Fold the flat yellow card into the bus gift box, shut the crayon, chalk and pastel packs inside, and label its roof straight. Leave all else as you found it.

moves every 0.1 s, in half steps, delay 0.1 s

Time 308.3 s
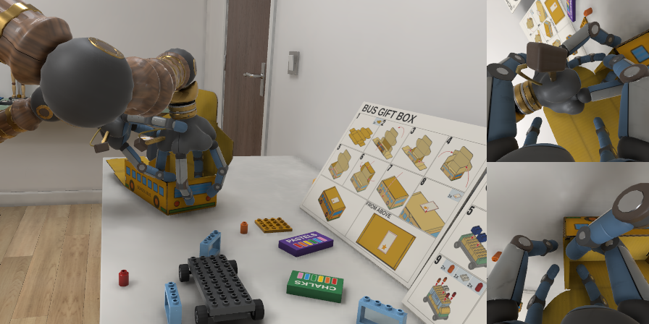C514 R476581511514598516515482597058t500461679i539500679m500538679r461500679e450513397 L466547513598520506483593467186t500604679i602500679m500398679r397500679e302570532

Rt500504500i496500500 L459478499
Rt500504500i496500500 L426488505t500514492e462494592
Rt500503499i495500498m499494498r506501498 L405490509t500503498e450488612
Rt500508497i488500495m497488495r512501495 L395490507t500496502e447480614
Rt500509496i486500494m499485493r514501493 L416490508t500484508
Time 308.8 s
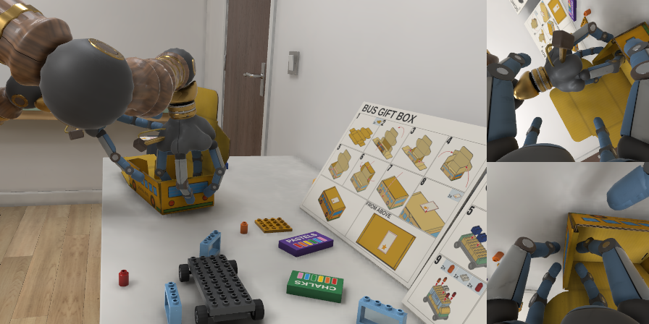C514 R475581511514598517515481597046t500466678i533500678m501532678r469500678e450513396 L450542513598520506483594469195t500632667i602500679m500398679r397500679e296569546

Rt500506498i491500497m500491496r509500496 L454496503t500476511
Rt500495503i508500504m500510504r490500504 L484498499t500479508e499494521
Lt500487504
hold
L496500502
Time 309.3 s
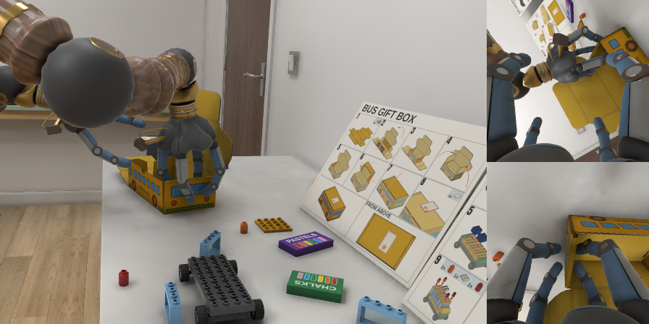C514 R476581511514598516515482597044t500467679i532500678m500531678r469500678e450513397 L442541514598521506482593469187t500604678i602500679m500398679r397500679e290566560

Lt500499500
hold
hold
R496500500
hold
R496498502
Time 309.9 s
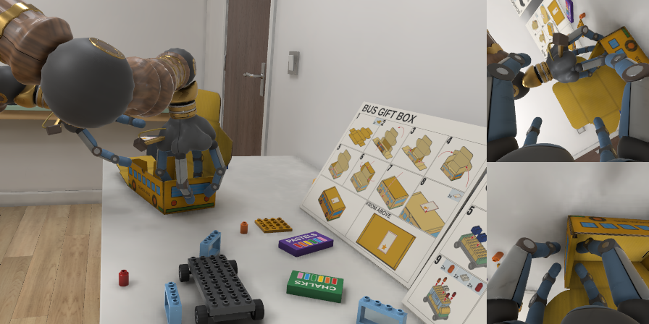C514 R475581511514598516515482597047t500466679i534500679m500534678r466500679e450513397 L441541514598521506482593469185t500602679i602500679m500398679r397500679e290566560

hold
hold
R497496499497502499500t500503500i498500500m500498500r503500500 L481502524519516510500t500497500i497500500m500502500r502500500
R496492500t500503499i497500499m500498499r503500499 L462502545540530520500t500491500i491500500m500508500r508500500
R493480504493502499500t500509496i487500495m500488495r513500495 L456498550545534522500t500488500i488500500m500511500r511500500e497448624
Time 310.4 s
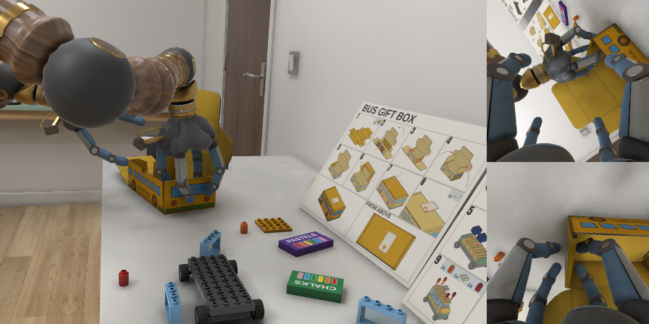C514 R475580511514598515516483597045t500468679i533500679m500533678r467500679e450513397 L439541517597526501475595481182t500601679i600500679m500399679r399500679e290565565

R491468505487504500500t500504500i497500500m500497500r504500500 L461500547543534522500t500490500i488500500m500511500r511500500e505442617
R490458503482508500500i498500501r502500501 L462500545542534523500t500494500i488500500m500511500r511500500e506440603
R489452501480510501500t500500502i501500503m500501503r500500503 L460500548544534524500t500496500i488500500m500511500r511500500e501448579
R489454501480508501500t500503501i498500502m500498502r503500501 L458500549547536525500t500495500i488500500m500511500r511500500e500458556
R489462501484506499500t500504500i496500500r504500500 L459500546547536525500t500494500i488500500m500511500r511500500e507466544
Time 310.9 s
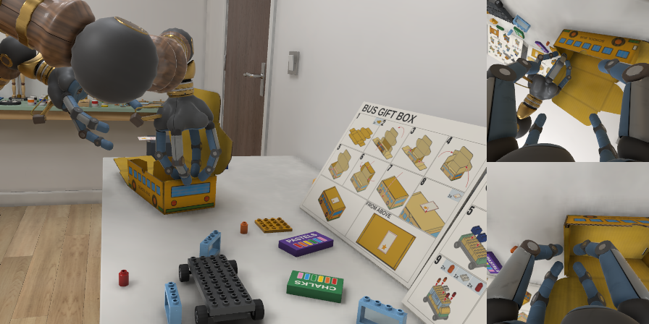C514 R473570511514599501522496598036t500473679i528500679m500529679r473500679e456506406 L428543530586549487457584532152t500588679i582500679m500416679r416500679e289549594

R494476501489504501500t500505500i495500500m500495500r506500500 L461500547544534524500t500492500i488500500m500511500r511500500e519452558
R497490499t500505500i494500500m500494500r505500500 L463502546542532523500t500491500i488500500m500512500r512500500e530426584
R498498501t500505500m500494500r505500500 L472506546534524523500t500491500i488500500m500512500r512500500e531422581
Rt500505500i494500500m500494500r506500500 L481510546524514519500t500491500i488500500m500512500r512500500
R499502498t500505500i494500500m500494500r506500500 L491512543509502518500t500491500i488500500m500512500r512500500
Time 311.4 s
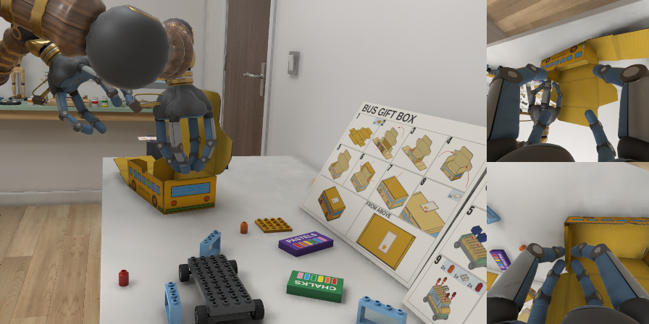C514 R472566511513599494524503597021t500480679i521500679m500522679r480500679e459502412 L418544544569571487457555571122t500575679i564500679m500433679r433500679e293533612

Rt500505500i494500500m500494500r506500500 L500516543498492514500t500489500i488500500m500512500r512500500
R499502498t500505500i494500499m500494499r506500499 L507518544493486513500t500488500i488500500m500512500r512500500
R497504499t500505500i494500499m500493499r506500499 L509520543490482512500t500488500i488500500m500513500r513500500
R497508499t500505500i494500500m500494500r506500500 L511522542488480511500t500488500i488500500m500513500r513500500
R499512498t500506500i495500500m500494500r505500500 L512522544487478509500t500488500i488500500m500513500r513500500
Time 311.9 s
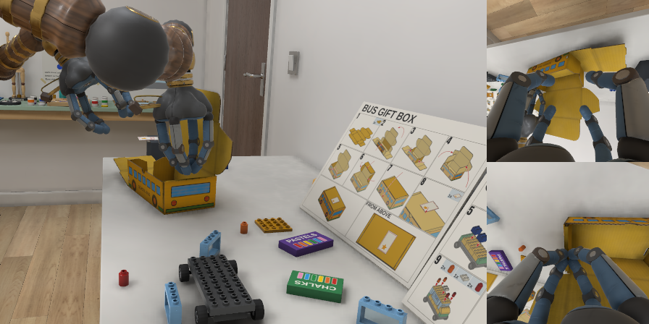C514 R472567511514599494524503597006t500488679i513500679m500514679r488500679e459502412 L419550556560579490443551564087t500558679i546500679m500451679r451500679e294529616

R499518498t500506499i494500499m500493499r506500499 L513520543489478508500t500488500i488500500m500513500r513500500
R497522499t500505497i493500496m500492496r508500496 L513522538489480510500t500488500i488500500m500513500r513500500
R497526499t500507496i490499495m500489494r511499494 L516524535489482510500t500488500i487500500m500513500r513500500
R500536500t500514492i478499487m500477486r523499486 L521528532490484507500t500488500i487500499m500514499r514500499
R498542501t500521487i468499478m500467477r533499477e496514500 L527532526491484505500t500488500i487500499m500514499r514500499
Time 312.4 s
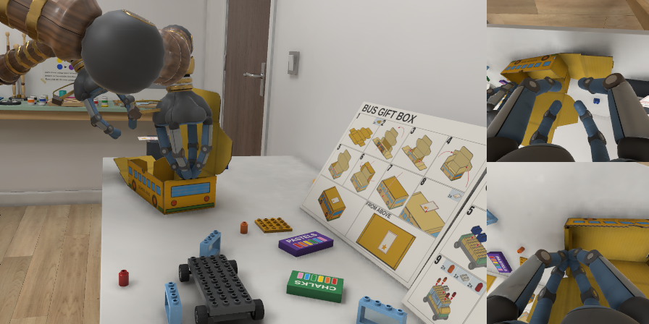C514 R472569511514599493524503597001t500491679i511501680m500512681r489502680e458504412 L423556567555583492428552545049t500539679i529500679m500470680r470500680e295531613

R498548501t500523485i465499475m500464474r536498474 L532534522493486504500t500488500i494500499m500507499r507500499
R499550503 L536536517495488503500t500488500i495500500m500506500r506500500
L537538515495486503500t500488500i497500500m500504500r504500500
R501546502 L536538513495486503500t500497498i493500497m500508497r507500497
R501540502 L537536515495488503500t500500499i499500500m500501500r501500500
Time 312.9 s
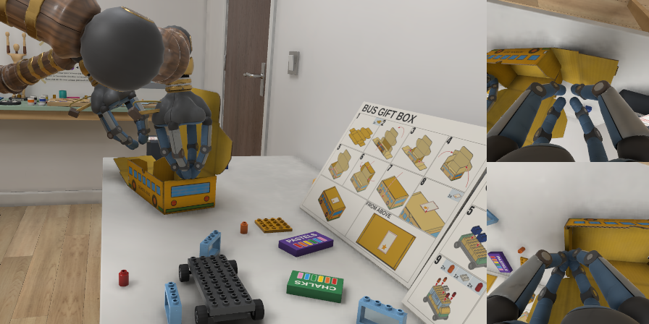C514 R472570511514599493524504597000t500493678i510502680m500511680r491502679e459503412 L432567572553585493421552531019t500520679i518500679m500482679r482500679e300536609

R501536502 L534534514495488503500t500499499i499500499m500501499r501500499
R501532502 L532532513496488502500t500491498i492500496m500509496r509500496
L523522509498492501500t500485494i482500490m500518489r519500489
L511508503t500485492i480500488m500521487r521500487
Lt500503503i506499504m500494503r493500503
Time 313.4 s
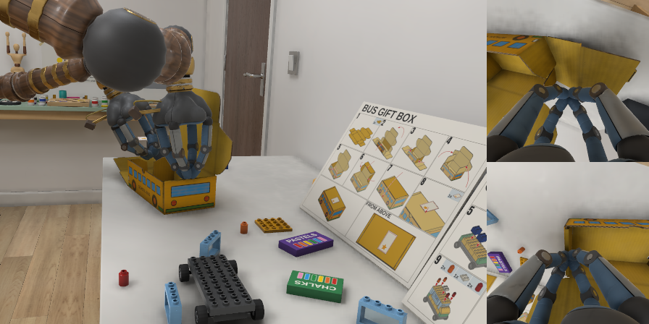C514 R472570511514599492524504597000t500493678i510501680m500511680r491502679e459503412 L439575576551586494417551522003t500513676i510501675m500490675r490501675e306539606

L500500500t500503502i504499502m500498502r497499502
Lt500504503i508500504m500493504r492500504
Li504500502m500496502r496500502
hold
hold
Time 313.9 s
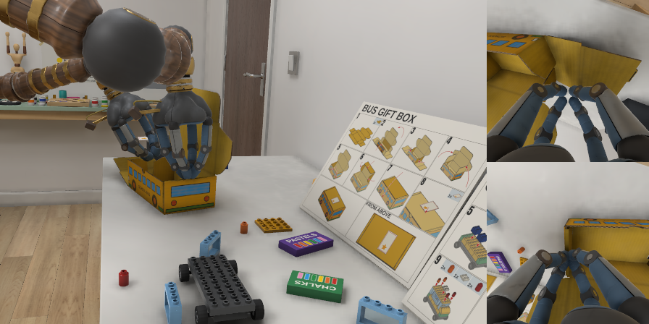C514 R472570511514599493524504597000t500493678i510501680m500511680r491502679e459503412 L440575576551586494417551522014t500517679i517501679m500483679r483500678e306539606

L502500499
L504502498
L504502498
hold
hold
L514514497m500501500e511498499
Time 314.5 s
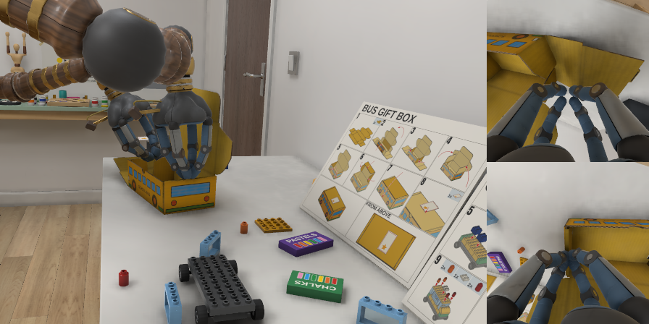C514 R472570511514599493524504597000t500493678i510501680m500511680r491502679e459503412 L440575576551586494417551522014t500517679i517501679m500483679r483500678e306539606

L527528491t500496498i495499498m500505497r504500498e521500493
L525522478t500498500i498499500m500502500r501500500e524504490
L517508464t500497498i497500498m500504498r503500498e521506489
L513500452t500495497i493500496m500507496r507500496e525508487
L515500442t500501500i501501501m499500500r499500500e530510484
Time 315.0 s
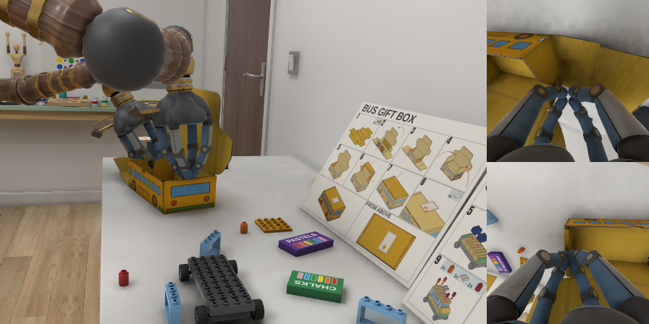C514 R472570511514599493524504597000t500493678i510501680m500511680r491502679e459503412 L445579570551586494417551522008t500514678i512499676m500486678r486500677e311540604

L523500441500500500500t500498500i499502500m501504498r503500499e538506482
L531498448t500500501i501501501m501502500r500500501e545500483
L538500460t500495498i495500497m501506497r506499497e545496488
L537502472t500496498i496500498r505499498
R499532503 L527500483t500502501i504500502m501497502r498499502
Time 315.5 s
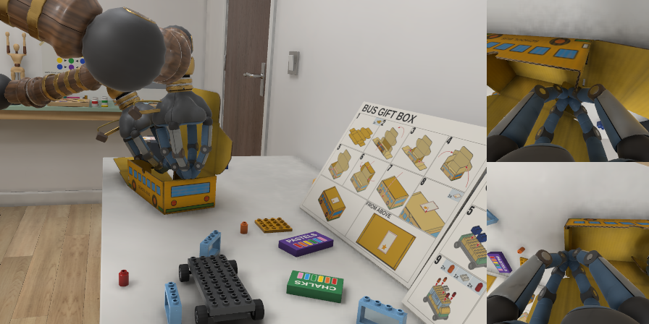C514 R472570511514599493524504597000t500493678i510501680m500511680r491502679e459503412 L453579557551586494417551522005t500513678i511500676m499489677r488501676e322540600

L518500491
Lt500502501
L498500501m500498501
L477500517r499499501
L456500532
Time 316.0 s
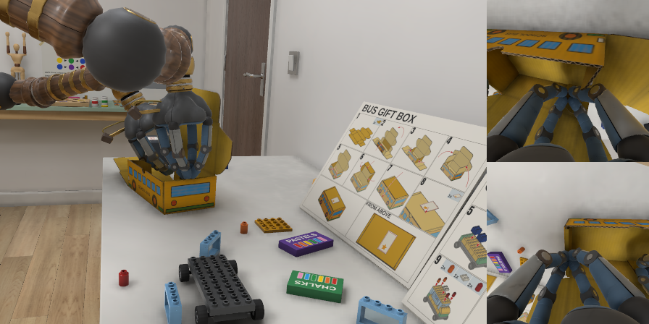C514 R472570511514599493524504597000t500493678i510501680m500511680r491502679e458503412 L455579555551586494417551522009t500515679i515500678m500486679r486500679e326540599

L455500539
L467502540e459500517
L479504533m500499500e474494516
L489502531
L494500523
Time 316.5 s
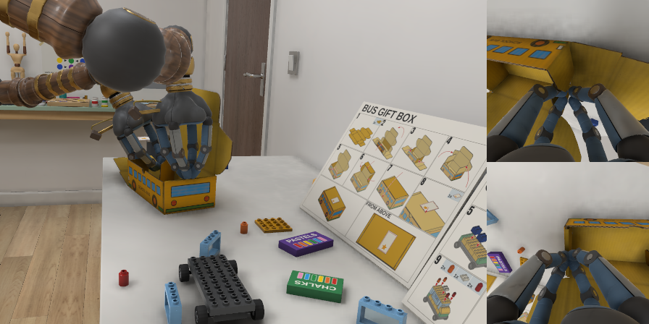C514 R472570511514599493524504597000t500493678i510501680m500511680r491502679e459503412 L446579565552585494417552522010t500515679i515500678m500485679r485500679e314541602

L497500520
L498502517
L498502517
L494500519
L487498518497500504500
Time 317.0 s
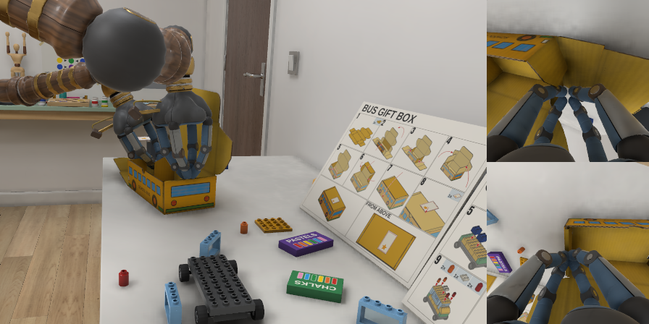C514 R472570511514599493524504597000t500493678i510501680m500511680r491502679e459503412 L445579571552586494417551522011t500515679i515500678m500485679r485500679e311540603

L471498506486504516500
L456496494477508530500
L455498487472510537500i501502501
L459500483470510538500e536470522
L464502478470510538500e541472514
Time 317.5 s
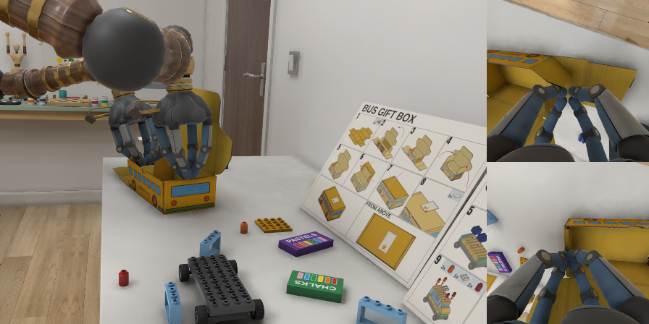C514 R472570511514599493524504597000t500493678i510501680m500511680r491502679e459503412 L434579570531592476408535519011t500515679i514499678m500485679r485500679e313536607

L472504476474510536500e544478506
L497504472483506523500e543486500
L517502473i502501501
L516502483
hold
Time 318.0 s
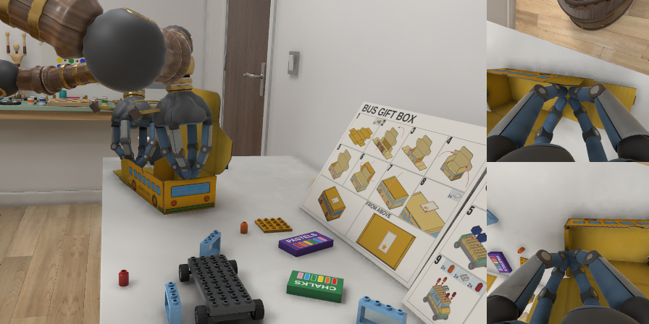C514 R472570511514599493524504597000t500493678i510501680m500511680r491502679e459503412 L431579563510591460404519519011t500515679i515501679m500485679r485500679e323531609

Li500499500
hold
L503500496
L522500482
L540500468
L539500457
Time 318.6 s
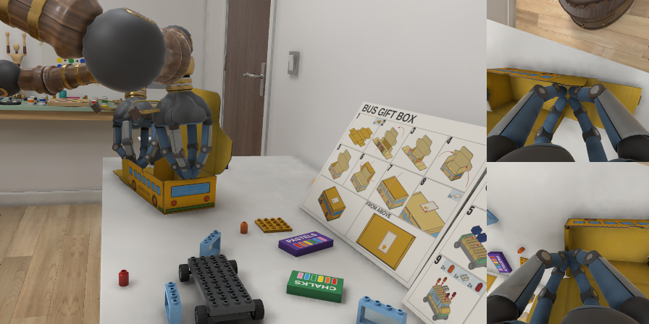C514 R472570511514599493524504597000t500493678i510501680m500511680r491502679e459503412 L434579561510591460404519519011t500515679i515500679m500485679r485500679e326531608

L530498453
L519498459
L509500466
L502502474
L499502480e504500498
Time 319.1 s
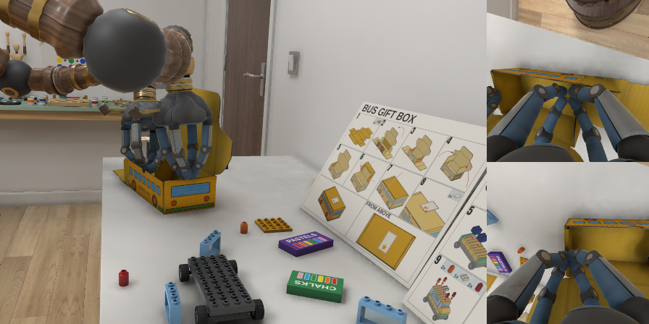C514 R472570511514599493524504597000t500493678i510501680m500511680r491502679e459503412 L441579550509591460404518520010t500515678i515500679m500485679r485500679e335531604

Lt500501501
L496504497
L494504519
L491502539t500502501
L487502548
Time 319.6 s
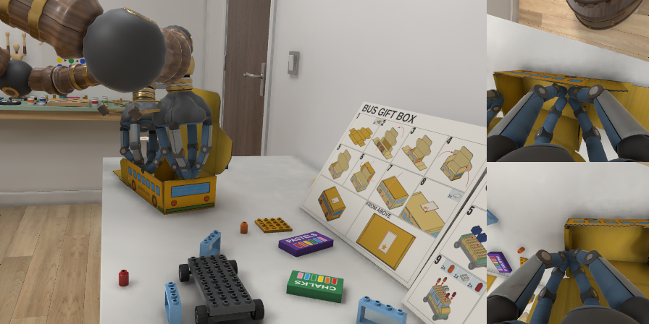C514 R472570511514599493524504597000t500493678i510502680m500511680r491502679e459503412 L440579549509591460404518520009t500514679i515500679m500485679r485500679e335530604

L481502546
L478502536
L479502525
L482502516
L484500513e487496509
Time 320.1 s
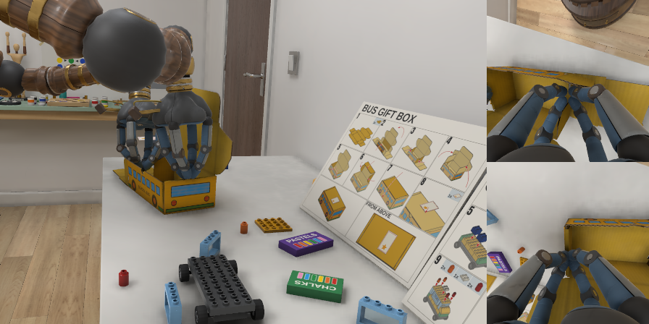C514 R472570511514599493524504597000t500493678i510501680m500511680r491502679e459503412 L435579560510591460404519519010t500515679i515500679m500485679r485500679e327531607

L486500512
L488500511
L489500513
L486498521499500498500t500497500i497500500m500502500r504500500
L476488544491498487500t500494500i495500500m500505500r506500500
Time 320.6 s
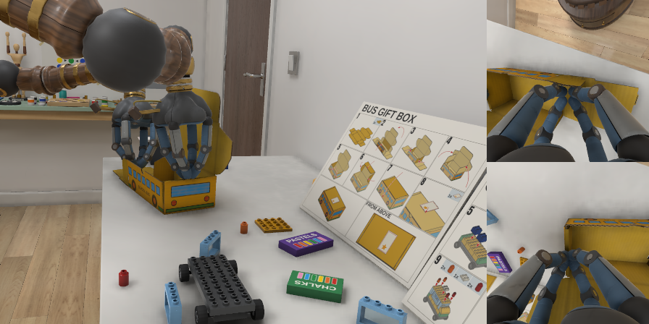C514 R472570511514599493524504597000t500493678i510501680m500511680r491502679e459503412 L431579563510591460404519519010t500515679i515500679m500485679r485500679e323531609

L463478571482496473500i495500500
L455480587474492468500t500494500i494500500m500505500r507500499e387542482
L454488589472488467500t500494499i493500499m500506499e394544470
L457504586469486471500t500496498i495500498m500504498r505500497
L458518580469486475500t500492496i491501495m500509496r510501495
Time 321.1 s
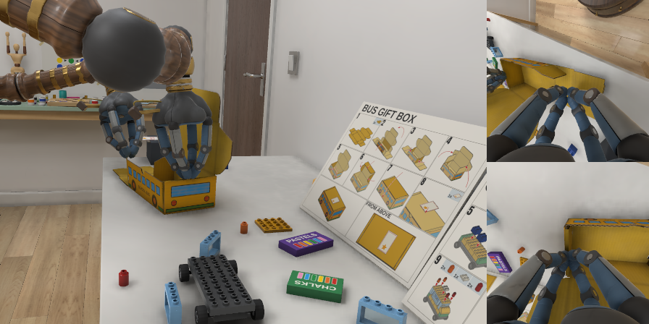C514 R472570511514599493524504597000t500493678i510501680m500511680r491502679e459503412 L422574582533578447410544508004t500511681i512499681m500487681r488499681e298541605

L469530561475488479500i491501495
L480540540483490484500i491501495r510501495
L492548520489492492500
L499548507492496497500i491500495r510500495e500510482
L501534502496498500500t500493496r509500495e501504493
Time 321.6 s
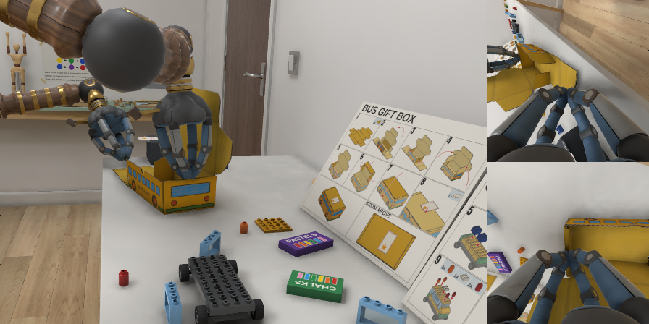C514 R472570511514599493524504597000t500493678i510501680m500511680r491502679e459503412 L415582596552557436420559487002t500510681i511499681m500488681r489499681e287551592

L502516499e501502497
L502506499t500494496i492500495
hold
Li492500496
Lr508499496
L499498498t500494497i492499496
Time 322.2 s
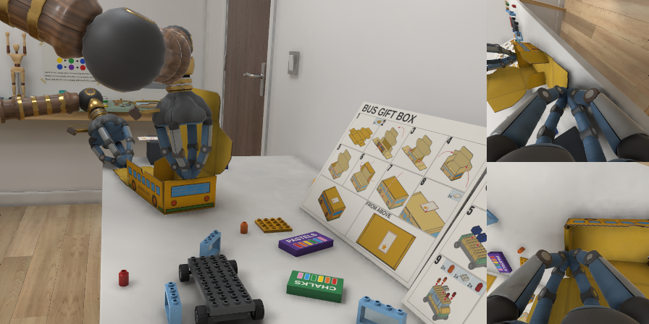C514 R472570511514599493524504597000t500493678i510501680m500511680r491502679e459503412 L415587597553556436420559486002t500510680i511499680m500488681r489499681e288551591

L489476479509504509500t500496497i495499496m501505496r506499496
L477448456521508518500t500502498i500499497m501501497r500499497
L476454429530512527500t500506498i505499498m501497498r495499498
L481478408535516536500t500506499i505500499m501496499r494499499e516466548
L487492398536518538500i504499500
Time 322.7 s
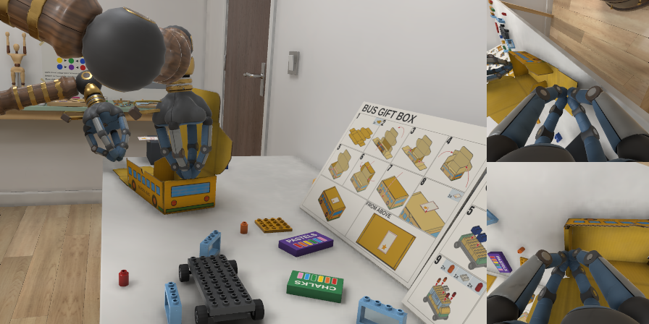C514 R472570511514599492524504597000t500493678i510501680m500511680r491502679e459503412 L411580588542570442413550497006t500512678i513499679m501487679r487499679e285549594

L492496398535518536500m500498500r498500500
L511506404526512527500i500500501
L536514413514506513500t500499500i499501500m499500500r501501500
L553510450505504504500m499501500
L560502494e563478512
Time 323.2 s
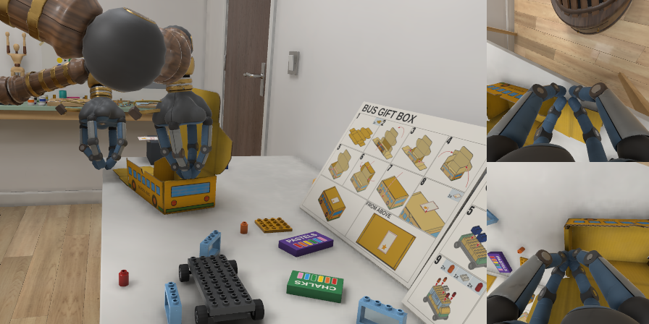C514 R472570511514599493524504597000t500493678i510501680m500511680r491502679e459503412 L411581562514591461404522518013t500517678i517499679m501484679r484498679e302542603

L560496516498500501500
L559494519i499501500r501501500
L553494506
L546494494
L544496481m499500501
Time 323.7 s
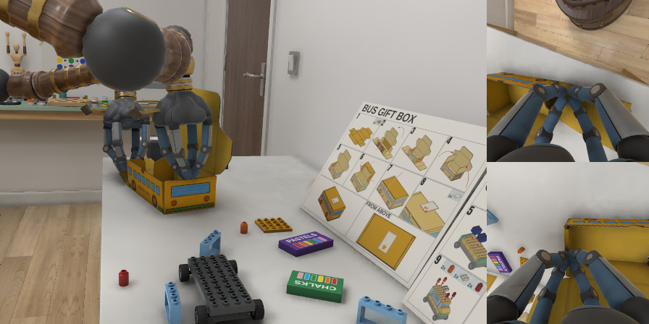C514 R472570511514599492524504597000t500493678i510501680m500511680r491502679e459503412 L427580563511591461404520519011t500516678i516500679m500485678r485500679e318536606

L546498471
L539500462
L530500453i502497501e534496491
L520500456i503498502
L512498462i504499502
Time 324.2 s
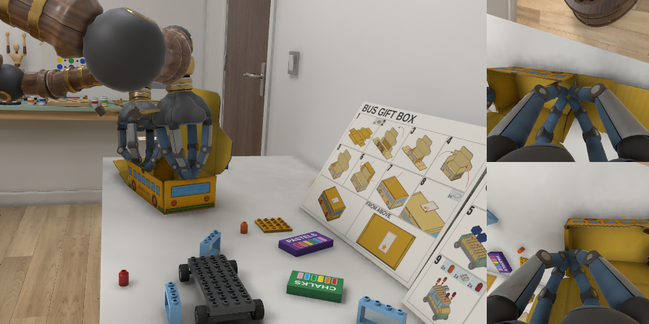C514 R472570511514599493524504597000t500493678i510501680m500511680r491502679e459503412 L438580554512591461404521519011t500516678i513500678m499485679r485500679e330534604

L505498475
L502500486m501500499
L501502493
L499502498
L495502512
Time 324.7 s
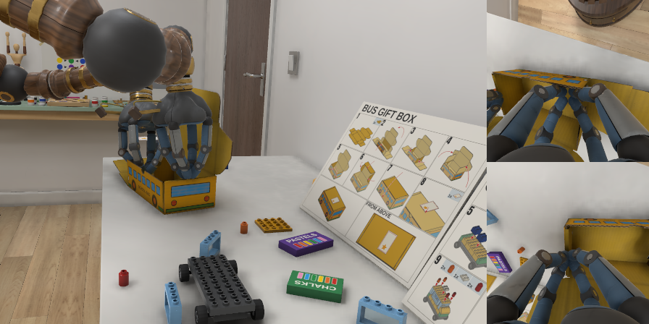C514 R472570511514599493524504597000t500493678i510501680m500511680r491502679e459503412 L440579548512591461404521519010t500515678i515499679m500485679r485500679e333534602

L493502531t500500501
L486502543i501502500
L480502544
L478502536
L480500526i501502500e477496512
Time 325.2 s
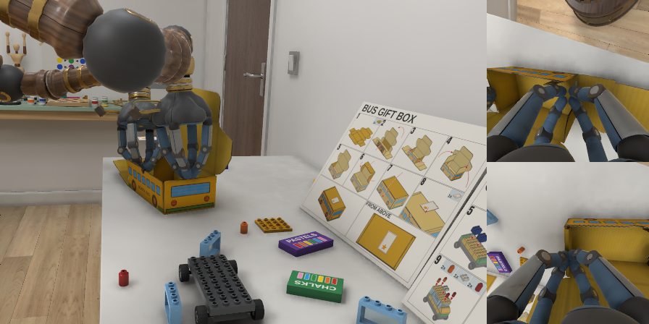C514 R472570511514599493524504597000t500493678i510501680m500511680r491502679e459503412 L437580556512591461404521519010t500515679i516499679m500485678r485500679e328534604

L482500518
L483500516i501502500
L485502510i499500500
L488502511i499499500
L490500514
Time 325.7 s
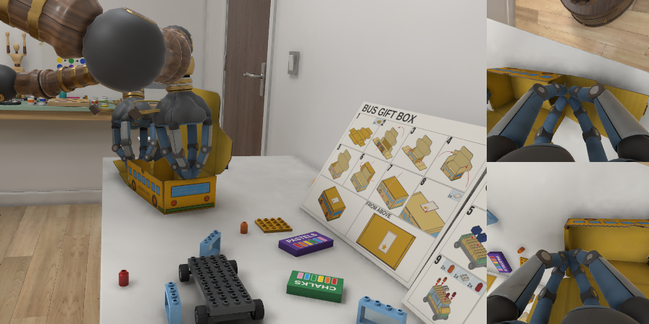C514 R472570511514599493524504597000t500493678i510501680m500511680r491502679e458503412 L432580562513591461404521519010t500515679i516501679m500485678r485500679e322535606

L488496520500500500500t500498500i498499500m500501501r502500500
L477486546491498491500t500494500i495500500m500504501r505500500
L462474579480496479500i495500500m500505500r505500500
L453478597472492472500t500494500i494500500m500506500r506500500e397534488
L452492597468488469500t500494499i493500499m500507499r507500499e399540471
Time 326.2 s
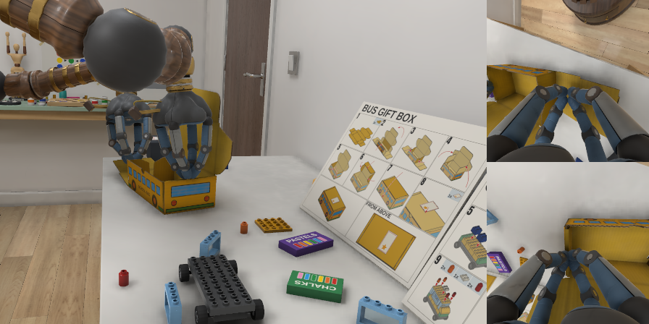C514 R472570511514599493524504597000t500493678i510501680m500511680r491502679e459503412 L426576573520587455406530516005t500512680i513500680m500487680r487500680e310538606

L454508589468486469500t500495497i494500497m500506497r505500497
L459524578469486471500t500492496i491500495m500509495r509500495
L469540561474486475500i491500495m500510495
L485552535481488485500
L498552513489492492500r509501496
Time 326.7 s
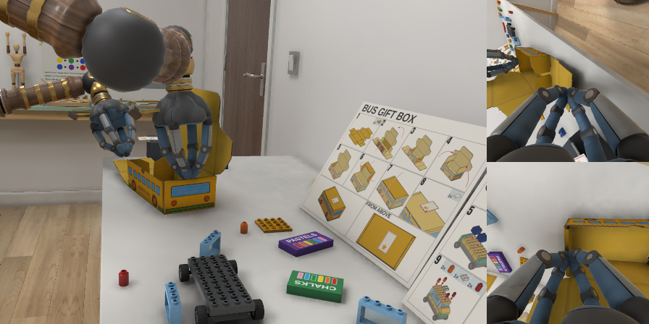C514 R472570511514599493524504597000t500493678i510501680m500511680r491502679e459503412 L415579595549561437418557491002t500510680i512499680m500488681r489499680e289550593

L501534502r509500496
L500512500i492500496
L502502499501500502500m500509496r508500496
Lt500494496m500509495
hold
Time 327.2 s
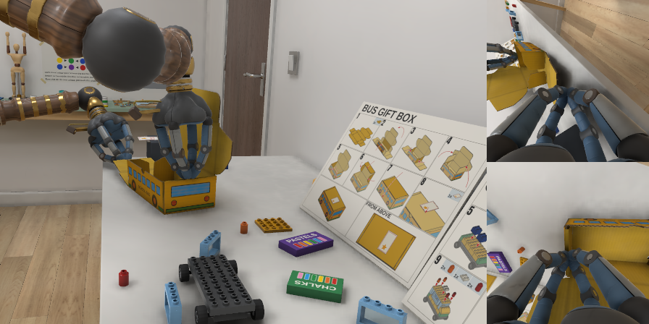C514 R472570511514599493524504597000t500493678i510501680m500511680r491502679e459503412 L415586597553556436421559485001t500510681i512500681m500489681r489499681e289553588

Lm500508495
L503502496501500502500i492499496
L510506493505496504500t500494497r507499496e499498503
L519508488508492507500i493499496
L518504484507494505500
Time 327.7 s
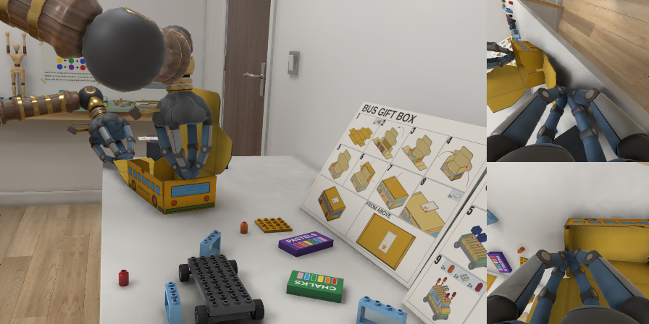C514 R472570511514599493524504597000t500493678i510501680m500511680r491502679e459503412 L416587596553558439419557485002t500510680i512499680m500488681r489499681e289553589

L514498484504498503500
L510492488500500500500
L506488490497500499500m501508496
L508484489496500497500t500495497i494499496
L509478486496500497500r506499496
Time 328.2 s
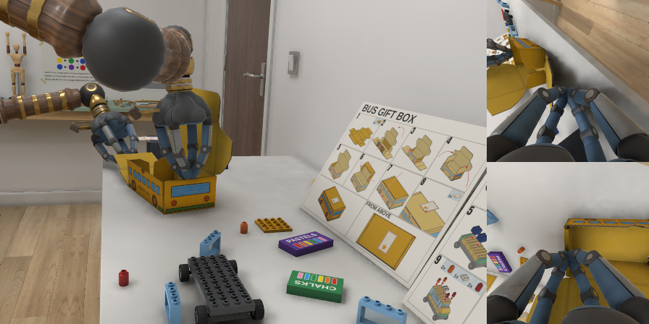C514 R472570511514599492524504597000t500493678i510501680m500511680r491502679e459503412 L419585594553560440419557484002t500510680i511499680m500488681r489499680e290553588

L510468481495500496500m501507496
L514460475495500494500t500496497i495499497m500507496
L517460473495502494500t500500498i499499498m500502497r501499498e506498503
L520460469493506495500t500503499i502500499m500499498r498500499e510494511
L523458466493510495500t500511500i509499500m500492499r491499500e519492515
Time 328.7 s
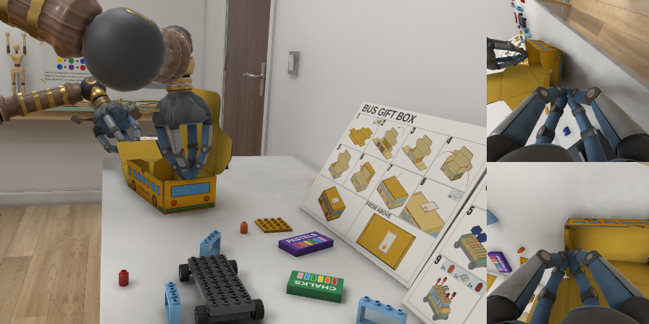C514 R472570511514599493524504597000t500493678i510501680m500511680r491502679e459503412 L422575588555554436422560483004t500511679i512499679m500488680r488499679e291553588

L528460458493512495500t500506500i505499500m500496499r495499500e526490516
L532466454495512494500t500508500i509500500m500492500r492500500e531488516
L533474451495512496500t500503500m500496500r496501500
L533484451496510497500t500508500i511501500m500491500r491501500
L530492457496508497500t500511500i516501500m500488500r488501500
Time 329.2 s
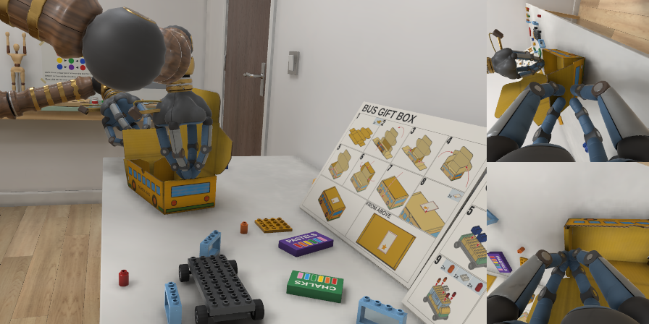C514 R472570511514599493524504597000t500493678i510501680m500511680r491502679e459503412 L430566576549548428422562488021t500521679i521499678m500480679r480499679e298550592

L516496474t500515500i521501500m500484500r484500500
L506498490t500513500i522501499m500486500r486500500
Li517501499
Li511501500
Li505501501r499501500
